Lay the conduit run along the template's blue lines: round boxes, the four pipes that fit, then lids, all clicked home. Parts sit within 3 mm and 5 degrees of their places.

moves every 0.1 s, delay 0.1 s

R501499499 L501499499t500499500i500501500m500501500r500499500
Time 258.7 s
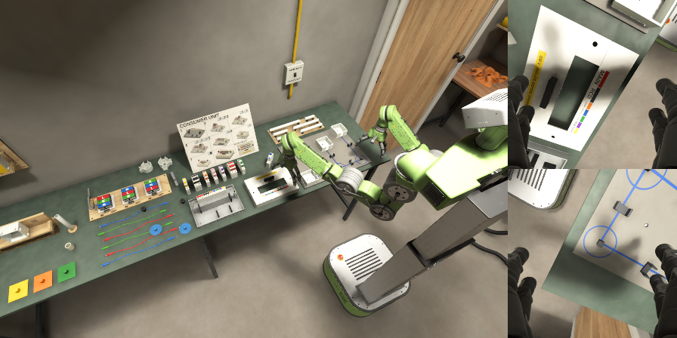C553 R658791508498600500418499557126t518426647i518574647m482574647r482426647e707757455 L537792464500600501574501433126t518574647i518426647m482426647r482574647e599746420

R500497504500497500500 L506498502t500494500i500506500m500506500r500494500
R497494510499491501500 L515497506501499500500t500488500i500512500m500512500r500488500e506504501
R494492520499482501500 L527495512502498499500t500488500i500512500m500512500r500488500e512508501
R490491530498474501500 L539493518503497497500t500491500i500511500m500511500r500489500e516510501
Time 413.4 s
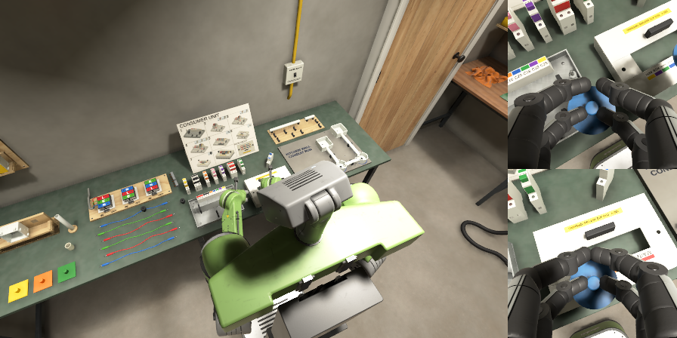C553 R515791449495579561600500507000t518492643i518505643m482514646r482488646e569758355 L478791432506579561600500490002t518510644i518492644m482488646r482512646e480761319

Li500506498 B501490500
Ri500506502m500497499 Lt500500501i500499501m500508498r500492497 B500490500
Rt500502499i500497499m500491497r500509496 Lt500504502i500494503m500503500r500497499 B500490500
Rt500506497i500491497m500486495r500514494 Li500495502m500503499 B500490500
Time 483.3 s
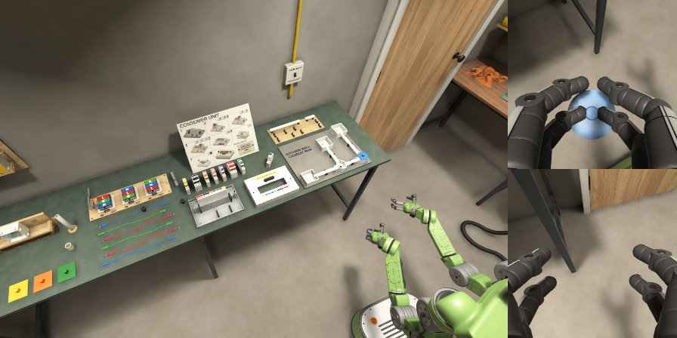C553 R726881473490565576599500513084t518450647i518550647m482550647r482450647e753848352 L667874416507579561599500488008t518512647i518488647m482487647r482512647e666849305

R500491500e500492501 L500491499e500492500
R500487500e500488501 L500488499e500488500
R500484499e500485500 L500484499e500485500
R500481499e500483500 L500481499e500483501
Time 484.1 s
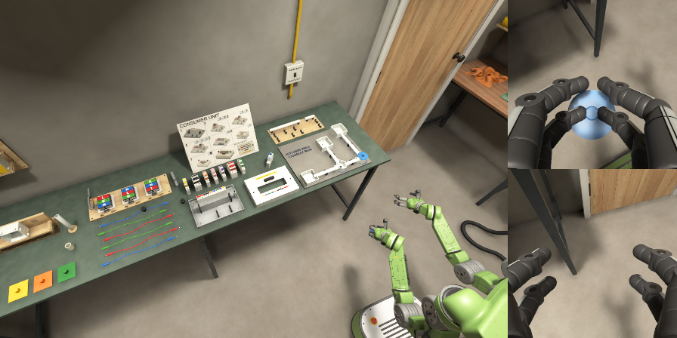C553 R726868473490565576599500513084t518450647i518550647m482550647r482450647e753838352 L667860416507579561599500488008t518512647i518488647m482487647r482512647e666838306

R500481499e500481500 L500481499e500482500
R500480499e500481500 L500480499m500529484e500482501
R500481499e500482501 L500481499e500482501
R500481499e500482501 L500482499e500482500
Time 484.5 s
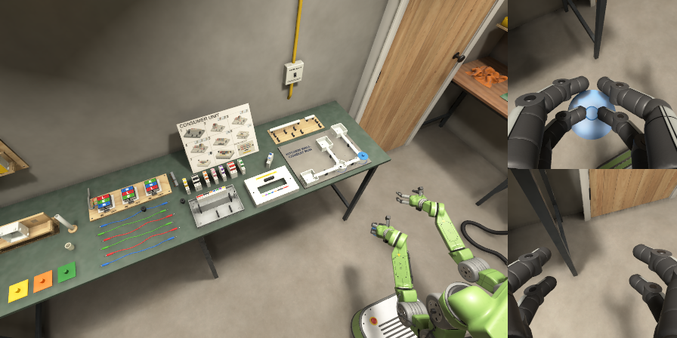C553 R726860473490565576599500513084t518450647i518550647m482550647r482450647e753829352 L667853416507579561599500488008t518512647i518488647m482487647r482512646e666830306

R500481500e500482501 L500482499e500482500
R500481500e500482501 L500481499e500482501
R501481499e500482500 L500481499e500482501
R501482499e500482500 L500482500e500482500
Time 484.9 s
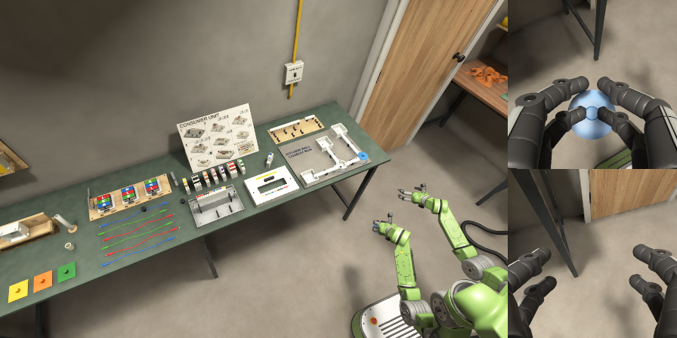C553 R726852474490565576599500513084t518450647i518550647m482550647r482450647e753822352 L666845416507579561599500488008t518512647i518488647m482487647r482512646e666822305

R500482499e500482500 L500482499e500481500
R500481499e500482501 L500481499r500471484e500481501
R500480499e500482501 L500480499e500482501
R500481499e500482501 L500481499e500482501
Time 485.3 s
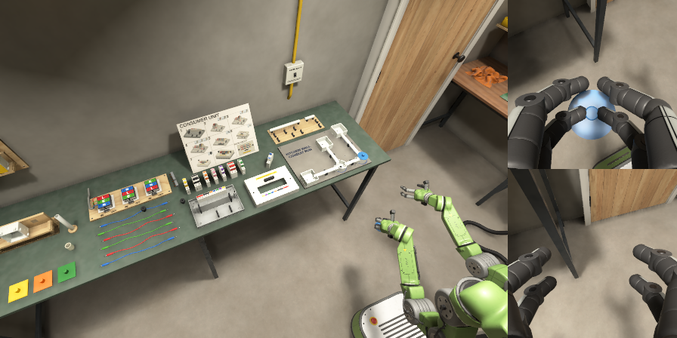C553 R726844473490565576599500513084t518450647i518550647m482550647r482450647e753814352 L666837416507579561599500488008t518512647i518488647m482487647r482512646e666814305

R500481499e500482501 L500481499e500482501
R500482499e500482501 L500482499e500482501
R500481499e500482501 L500481499e500482501
R500482499e500482501 L500482499m500530484e500482500
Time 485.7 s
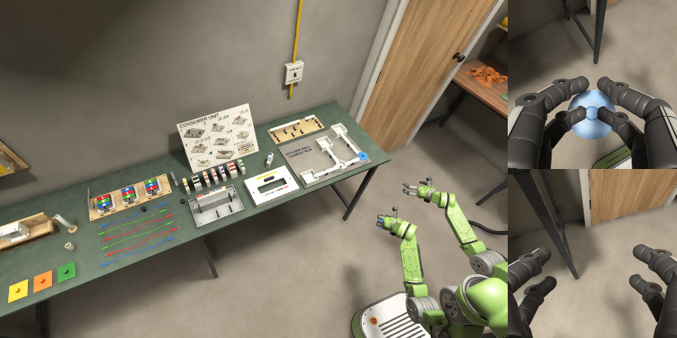C553 R726836473490565576599500513084t518450647i518550647m482550647r482450647e753806352 L666829416507579561599500488008t518512647i518488647m482487647r482512647e666806306

R500481499e500482501 L500482499e500482501
R500482499e500482501 L500483499e500483500
R500481499e500482501 L500482499e500482501
R500481499e500482501 L500481499e500482501
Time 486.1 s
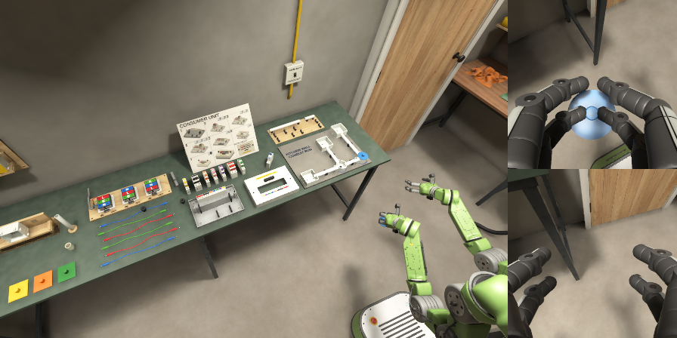C553 R726829473490565576599500513084t518450647i518550647m482550647r482450647e753798352 L666822416507579561599500488008t518512647i518488647m482487647r482512647e666799305

R500481499e500482501 L500480499e500482501
R500483499e500483501 L500482499e500482501
R500483499e500483501 L500483499e500483501
R500482500e500483501 L500483499m500530483e500483501
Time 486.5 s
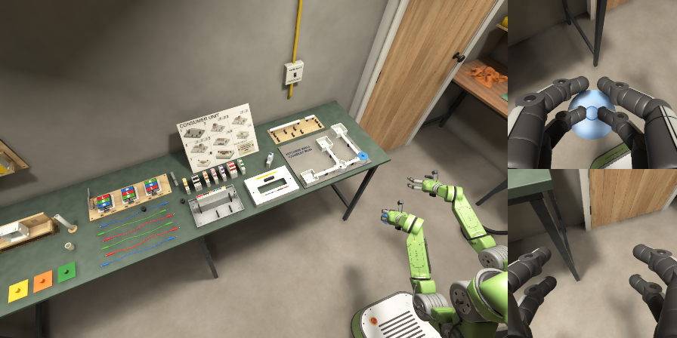C553 R726821473490565576599500513084t518450647i518550647m482550647r482450647e753791352 L666814416507579561599500488008t518512647i518488647m482487647r482512647e666791305

R500482499e500483501 L501482499e500483501
R500482499e500483500 L501483499e500483501
R500482499e500483500 L500482499e500483501
R500482499e500483501 L500483499e500483501
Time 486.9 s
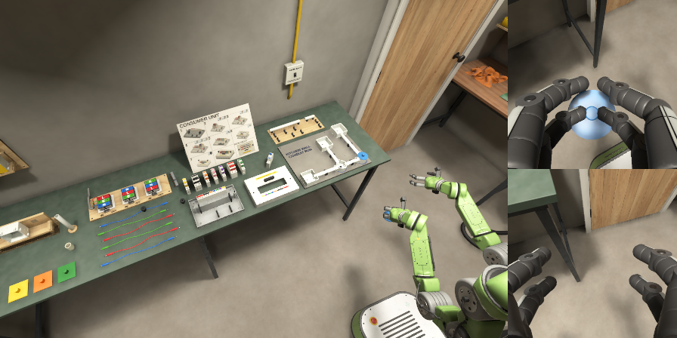C553 R726814473490565576599500513084t518450647i518550647m482550647r482450647e753784352 L667807416507579561599500488008t518512647i518488647m482487647r482512647e666784305

R500483499e500483501 L500483499e500483501
R500482499e500483501 L500482499e500483501
R500482499e500483501 L500482499e500483501
R500482499e500484501 L500483499e500483501
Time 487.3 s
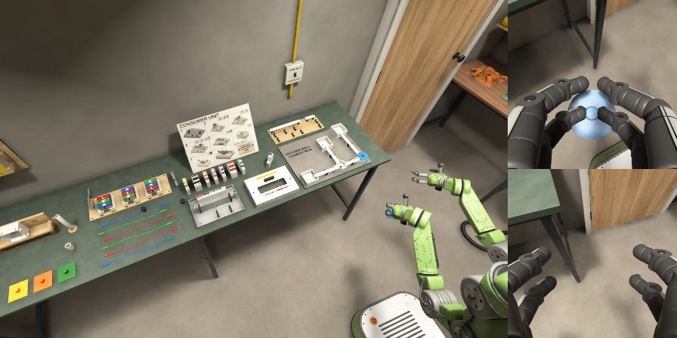C553 R726806473490565576599500513084t518450647i518550647m482550647r482450647e753776352 L666799416507579561599500488008t518512647i518488647m482487647r482512647e666776305

R500483499e500484500 L500484499e500484500
R500483499e500484501 L500483499m500531483e500484501
R500485499e500484500 L500485499e500485500
R500488499e500485500 L500488499e500485499
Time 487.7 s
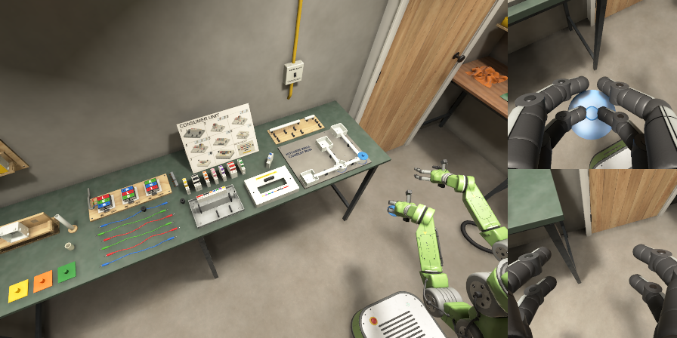C553 R726800473490565576599500513084t518450647i518550647m482550647r482450647e753769352 L666792416507579561599500488008t518512647i518488647m482487647r482512647e666769305

R500492499e500488500 L500492499e500488499
R500496499 L500495499
L500498499
Re500500500 Le500500501
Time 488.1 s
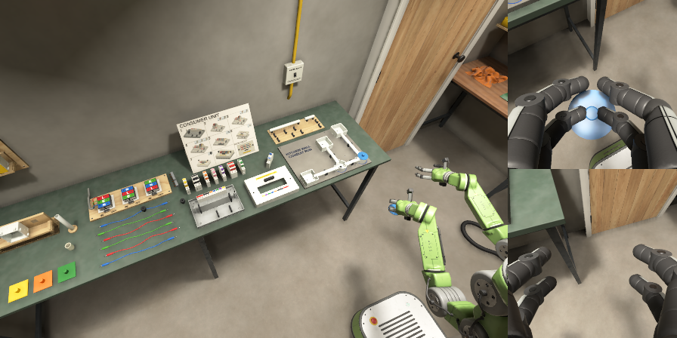C553 R726797473490565576599500513084t518450647i518550647m482550647r482450647e753764352 L666790416507579561599500488008t518512647i518488647m482487647r482512647e666764305

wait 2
Lr500470484
B503500500
Lm500531482 B509501500
R500499500 B517502500
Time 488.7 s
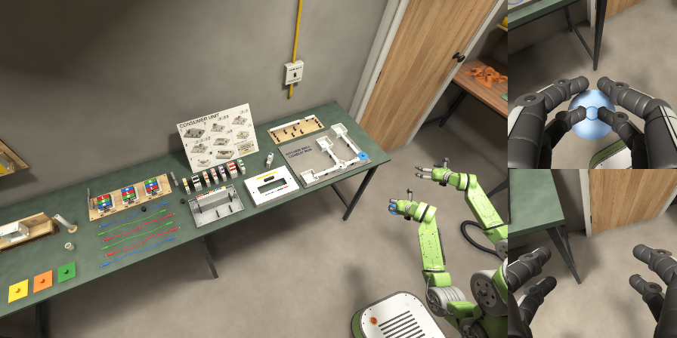C553 R726797474490564576599500513084t518450647i518550647m482550647r482450647e753764352 L666790417507579561599500488008t518512647i518488647m482487647r482512647e666764305

B525502500
B532503500
B538504500
B544505500
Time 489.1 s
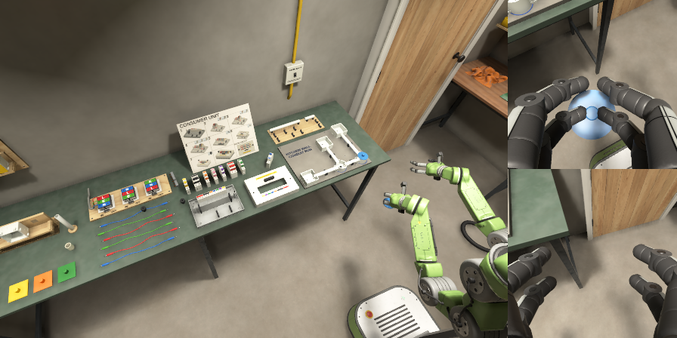C553 R721797484490564576599500513084t518450647i518550647m482550647r482450647e749764361 L661790427507579561599500488008t518512647i518488647m482487647r482513647e662764314

B549505500
B553505500
B556506500
Lr500470483 B558506500
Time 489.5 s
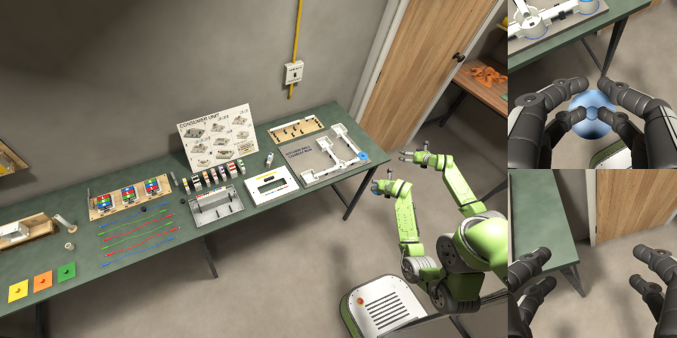C553 R711797504490565576599500513084t518450647i518550647m482550647r482450647e739764380 L651790447507579561599500488008t518512647i518488647m482487647r482513647e652764333

Lm500532482 B559506500
B559506500
B558506500
B555506500
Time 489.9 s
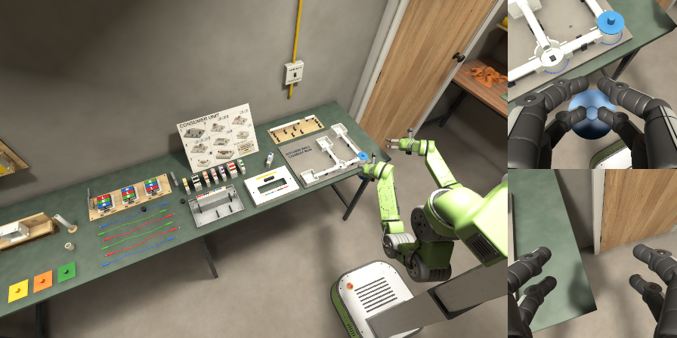C553 R699797527490565576599500513084t518450647i518550647m482550647r482450647e728764402 L639790470507579561599500488008t518512647i518488647m482488647r482513647e640764355

B552505500
B549505500
B544504500
B538504500
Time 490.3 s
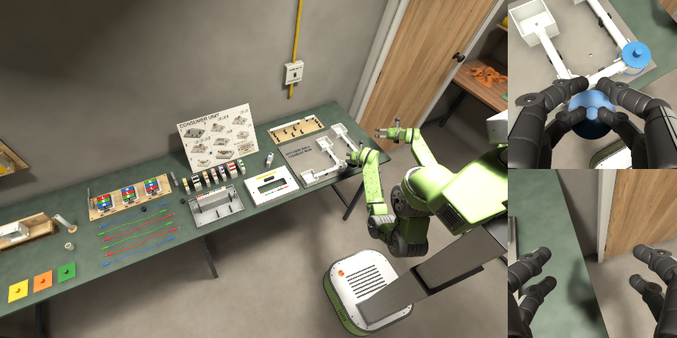C553 R689797546490565576599500513084t518450647i518550647m482550647r482450647e717764422 L629790489507579561599500488008t518512647i518488647m482488647r482513647e630764376

B531503500
B525503500
B517502500
B510501500
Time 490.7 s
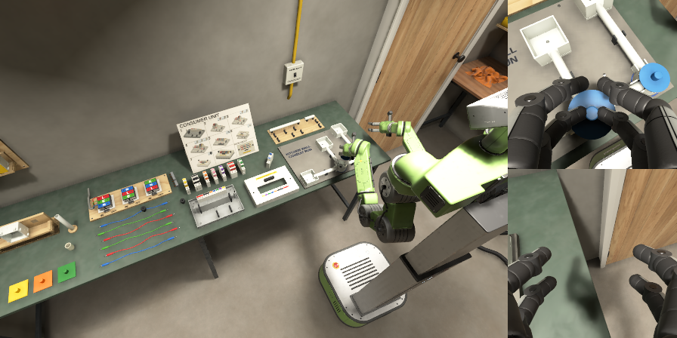C553 R683797558490565576599500513084t518450647i518550647m482550647r482450647e711764435 L623790501507579561599500488008t518512647i518488647m482488647r482513647e623764388

hold
Lr500469483
hold
hold
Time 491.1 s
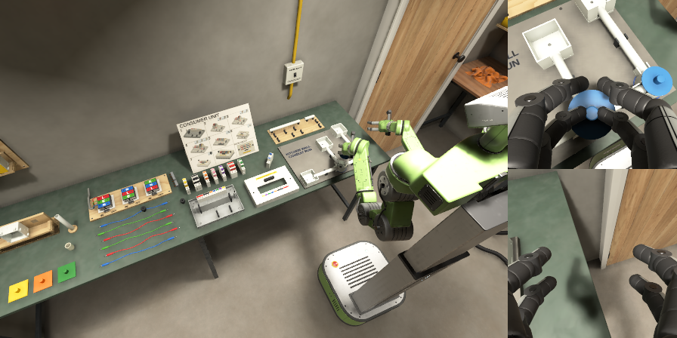C553 R682797559490565576599500513084t518450647i518550647m482550647r482450647e710764437 L623790502507579561599500488008t518512647i518488647m482488647r482512647e622764390

hold
hold
hold
hold
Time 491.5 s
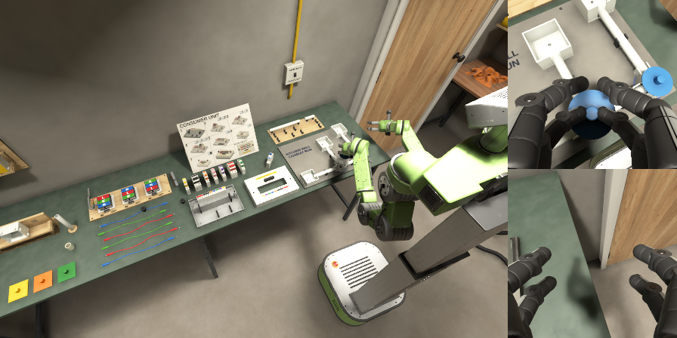C553 R682797559490565576599500513084t518450647i518550647m482550647r482450647e709764438 L622790502507579561599500488008t518512647i518488647m482487647r482512647e622764391

hold
L500506496
L500513495
L499521493500499500500
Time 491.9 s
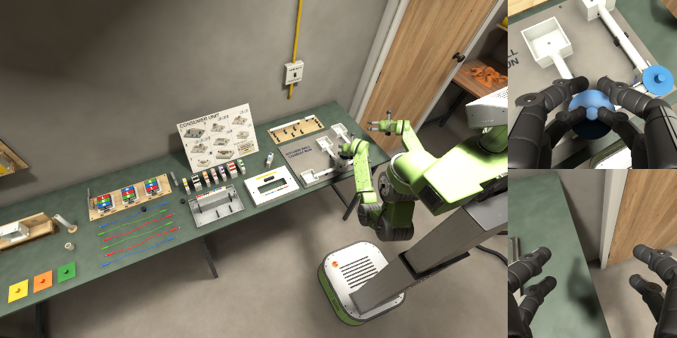C553 R682797559490565576599500513084t518450647i518550647m482550647r482450647e709764438 L622792501507579561599500488008t518512647i518488647m482487647r482512647e622765390

L499525492
L500521494501499500500
R500499499 L500513496r500469482
hold
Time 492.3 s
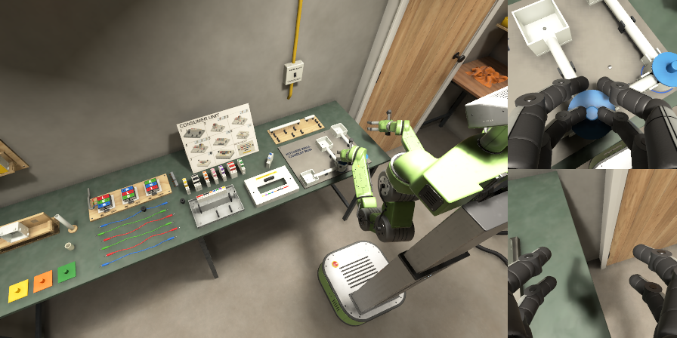C553 R682797559490565576599500513084t518450647i518550647m482550647r482450647e709764438 L622801499507579561599500490008t518512647i518488647m482487647r482512647e622767386

L500501499
Lm500533481
hold
L500500499
L500504499
